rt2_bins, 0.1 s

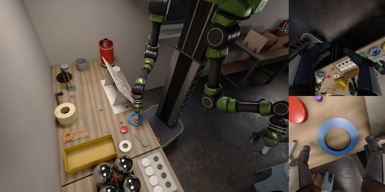R 392 18 48, 0 0 -100, -59 -81 0, 126, tips 0 -79 143, 12 78 145, -12 78 145. L 164 666 354, 0 0 -100, 82 57 0, 32, tips 0 25 145, 12 -24 146, -12 -24 146. Base. Camera 859 510 1041, -49 -46 -74, -76 64 11

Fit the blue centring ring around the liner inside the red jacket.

0 127 128 121 128 128 128 0 128 128 128 128 128 128 128 128 128 128 128 128 128 128 128 190 128 128 128 128 128 128 128 128 128 128 128 128
